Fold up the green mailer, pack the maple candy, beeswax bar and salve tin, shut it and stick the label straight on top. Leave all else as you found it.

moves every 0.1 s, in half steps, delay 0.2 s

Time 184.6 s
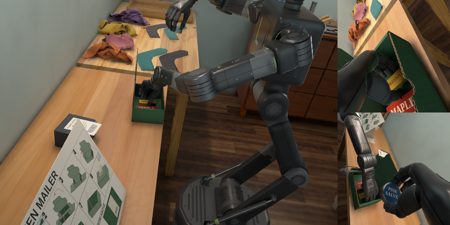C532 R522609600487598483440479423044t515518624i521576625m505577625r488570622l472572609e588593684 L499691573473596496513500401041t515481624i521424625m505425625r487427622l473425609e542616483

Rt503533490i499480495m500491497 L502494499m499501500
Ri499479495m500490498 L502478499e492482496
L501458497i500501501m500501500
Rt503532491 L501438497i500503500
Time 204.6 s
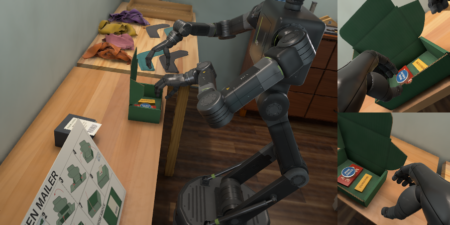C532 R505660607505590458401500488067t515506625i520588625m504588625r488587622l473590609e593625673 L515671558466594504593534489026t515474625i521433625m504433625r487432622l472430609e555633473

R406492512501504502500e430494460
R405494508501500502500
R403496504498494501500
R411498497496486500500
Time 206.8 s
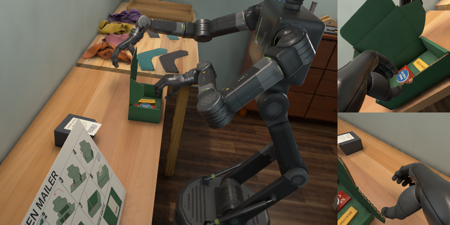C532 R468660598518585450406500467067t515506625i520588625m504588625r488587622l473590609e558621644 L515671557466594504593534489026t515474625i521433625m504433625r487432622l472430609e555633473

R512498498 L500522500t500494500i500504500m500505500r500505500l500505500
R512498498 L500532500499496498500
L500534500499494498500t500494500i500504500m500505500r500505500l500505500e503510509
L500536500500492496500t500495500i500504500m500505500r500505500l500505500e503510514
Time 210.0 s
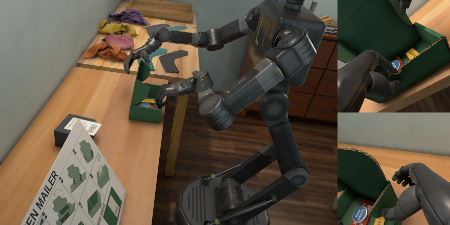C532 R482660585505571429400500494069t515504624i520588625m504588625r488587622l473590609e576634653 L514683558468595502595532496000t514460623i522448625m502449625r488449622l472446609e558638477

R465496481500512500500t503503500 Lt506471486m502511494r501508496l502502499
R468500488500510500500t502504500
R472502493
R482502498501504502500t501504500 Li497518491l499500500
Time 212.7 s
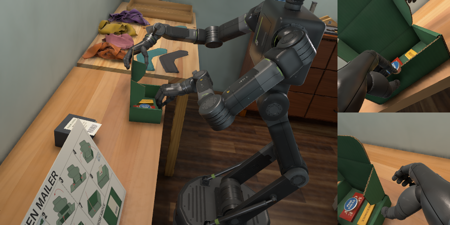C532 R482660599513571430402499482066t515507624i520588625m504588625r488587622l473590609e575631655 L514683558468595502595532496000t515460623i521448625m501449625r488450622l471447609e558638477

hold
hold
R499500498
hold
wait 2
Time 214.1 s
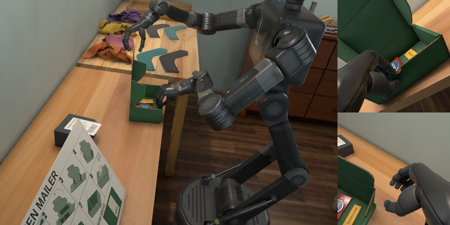C532 R477636596506594465401500484032t515523624i521569625m504569625r488569622l472571610e564616657 L514684558468595502595532496000t515460623i519448624m505449625r487450621l471448609e558638477

R505452411532496505500i499500500m500500501e446452441 Lm503514491l502502500
R506482406525498504500t500503499i500496500m500498500 Li498519490m501511493
R506500397520498503500t500502500i500499500m500499500 Lm500509495
R506502397516500503500t500504499i500498499m500498499
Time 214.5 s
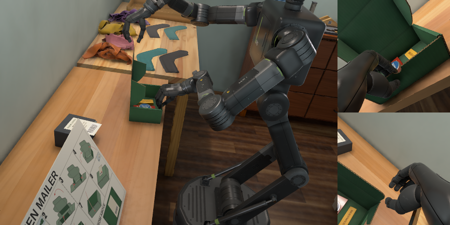C532 R477623582502599489402500481023t515528624i521565625m504565626r488565622l473567610e552603648 L514684558468595502595532496000t516460623i522448624m505449625r487450621l472448609e558638477

R508504412511500502500t500500501i500501500m500500499 Lm503513492l500503499
R507506438507500502500m500501500 Lm502512493
R503516469 Lm501510494
R503526490m500500501 Lt503473487m499508496l501503499
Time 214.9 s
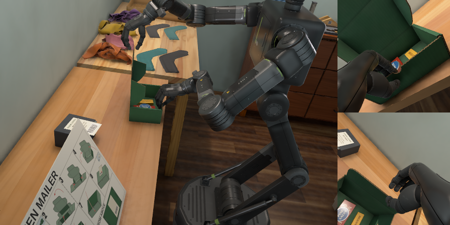C532 R478624564501600499402501481018t515530624i521563625m504564625r488565622l473567610e545601632 L514684558468595502595532496000t516460623i522448624m505449625r487450621l472448610e558638477

R501540502
R501544502
R503534501 Lm501510494
hold
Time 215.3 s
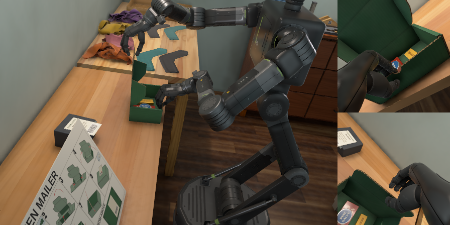C532 R478630562501600500402501481020t515529625i521564625m504564626r488565622l473567610e544603629 L514684558468595502595532496000t515460623i522448624m504449625r487450621l472449610e558638477

R502500499501500502500
Lt504474488m499508496l502504499
hold
Rt500507500i500495500m500494500r500494500l500494500
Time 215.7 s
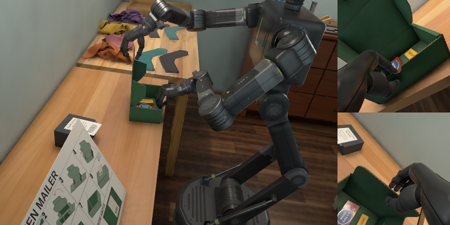C532 R478633562500600500402500481020t515529625i521564625m504564626r488565622l473567610e545606629 L514684558469595502595532496000t516460623i522448624m506449625r487450621l472449610e558638477

Lm500510495
Rt500507500i500495500m500494500r500494500l500494500
Rt500507499i500495500m500494499r500494500l500494500
Rt500506499i500495500m500494499r500494500l500494500 Lm502511493l503503498
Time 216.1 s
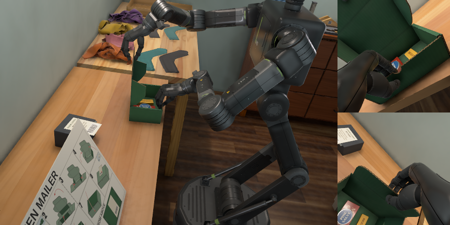C532 R478633562500600500402500481010t515534625i521560625m504559626r488560622l473562610e545606629 L514684558468595502595532496000t516460623i522448624m504449625r487450621l472449610e558638477

Rt500506500i500494500m500494500r500494500l500494500
Rt500503500i500494500m500496500r500495499l500495500 Lm501510494l502504498
R501498502t501507497i500496498m500499499r500495500l500495500 Lt503474488m497505498l501503499
Rt502520491i499490495m500497497
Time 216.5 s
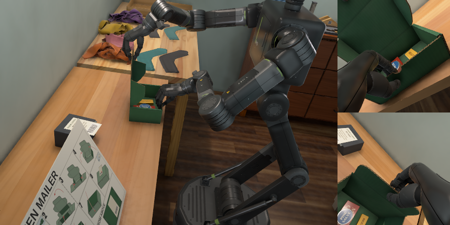C532 R478633562500600500402500481000t515539625i521555626m504553626r488553622l472555610e545606629 L514684557468595502595532496000t516460623i522448624m508449625r487450621l473449609e558638477

Rt504532483i499485492m501494496r500498500 Lm498507497l502503499
Rt504533482i499483491m501492495r501494497 Lm499509495
Ri498481491r501493497
Rt503531484m500491496 Lm500510494
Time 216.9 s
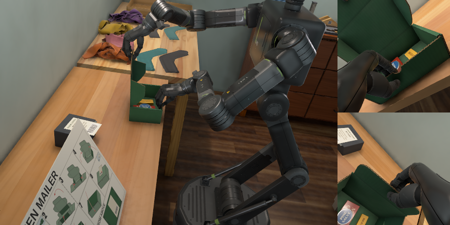C532 R478633562500600500402500481000t516542624i522555625m504553625r487551623l473551610e545606629 L514684558469595502595532496000t516460623i522448624m505449626r487450621l473448610e558638477

Rt500532483m500493497
Li498520490m501511494
hold
R506498500499500509500
R517500500498500522500 Li500518491m502512493
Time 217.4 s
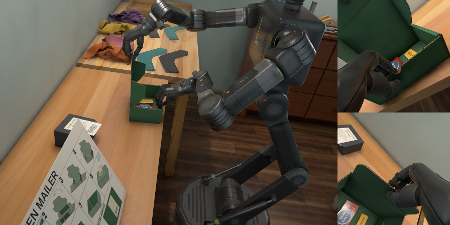C532 R478633562500600500402500481000t518541624i525554625m504552624r487550622l473551610e545606629 L514684558468595502595532496000t516460623i521448624m504449625r487450621l473449610e558638477

R524502502497500533500e522524541
R527504503499500537500
R522506502499500539500 Li501517492m498507496
R520508501498502539500t500531483i494480490r502493496
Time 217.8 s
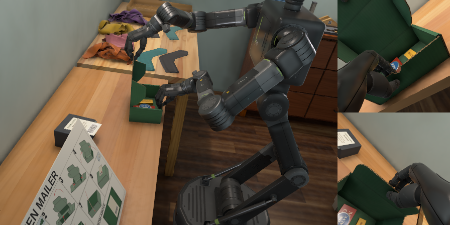C532 R480633562487599499403487480000t518541624i525554625m504552625r487550622l473551610e548609634 L514684558468595502595532496000t515460623i519448624m507449625r487450621l472449610e558638477

R518510502498502539500m501492496l501498499
R517512500498500539500 Lt504475489i502516492m500510494l502504498
R516516503498500539500t500530484r501491495l503497498 Li503516493m501511494
R518520502498502539500e533542515 Lt504476489i501518491
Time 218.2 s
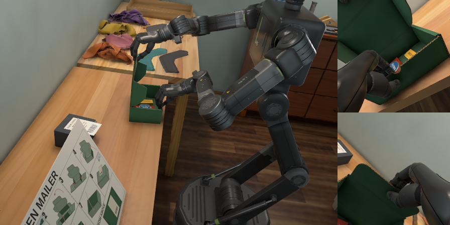C532 R482634562464593498409464481000t517542624i524554625m504553625r487551623l472552610e553616640 L514684558468595502595532496000t515460623i517448624m504449625r487450621l472449610e558638477

R518524502497502537500 Li494522488l501503499
R518528502499502537500 Lt502475489m499509495
R518534502499502537500 Li499519490
R518538502499504537500t500529485r503490495l504496498
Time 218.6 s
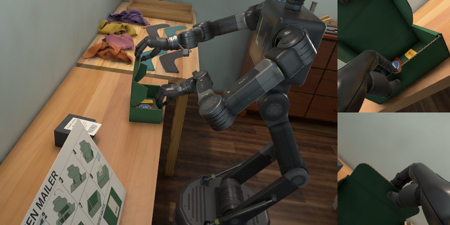C532 R485635562440580496422441481000t517542623i523555625m505553625r486551622l472553610e559623644 L514684557468595502595532496000t516460623i523447625m506449625r487450621l473449609e558638477

R518544502497504537500 Li500518491m501511494
R518546502497502537500e538544494
R513540501499502530500l502500499
Rr502491495l500502500
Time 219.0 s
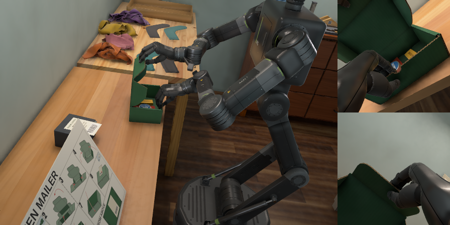C532 R490638562419558495443420483000t516543623i523555625m505553625r487551622l474552609e567632645 L514684558468595502595532496000t515459623i520447625m504449625r487450621l472449610e558638477

Rl497503501
hold
Rr501493496
R498510501t500523489i497485493m500493496r500495497 Lt502482493i502514494m500508496r501505497l501503499
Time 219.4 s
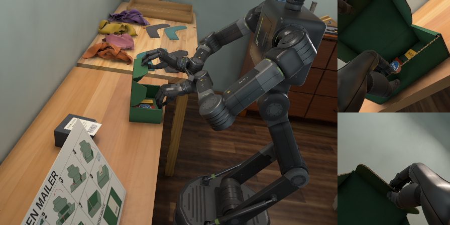C532 R491641562411546495455412484000t516542624i522554625m505553625r488550621l475552608e571636644 L514684558468595502595532496000t516460623i518447624m505449625r487450621l472449610e558638477

R505512502t500508497i499495498m500498499r500498499l501500500 Lt501494498i501504499m500503499r500502499l500501500
R514516503t500499500i501500500m500501500r501500500 Lt500501500i499500500m500499500r500499500l500499500
R515522505498502490500t500498500i501501500m500501500r500501500l501501500 Lt500501500i499499500m500499500r500499500l500499500
R512528504497504482500t500498500i501501500m500501500r500502500l500502500 Lt500502500i499499499m500498499r500498500l499498500
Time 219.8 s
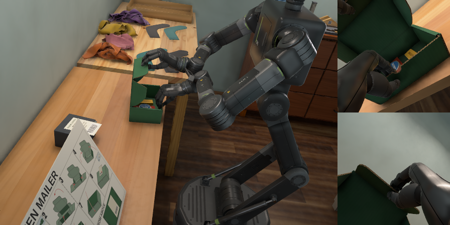C532 R492641562411546494455412484000t516542624i520555625m505553625r488551621l473553609e571636644 L514684558468595502595532496000t516460623i519447625m506448626r487449621l472449610e558638477

R507532502496504478500t500498500i500501500m500502500r500502500l500503500 Lt500502500i499498499m500498499r500498500l499498500
R507536502496504478500t500494500i500504499m500505500r500508501l499508500 Lt500505500i499496499m500494499r500495500l500496500
R504540500496504478500t499487500i500511499m500510499r500514500l498513500 Lt499505501i501494500m500494500r501493499l501489499
R503540501497506475500t499481499i500516498m499515499r500518499l500513501e497502493 L500500500500500500500i502496501m499495500r501493500
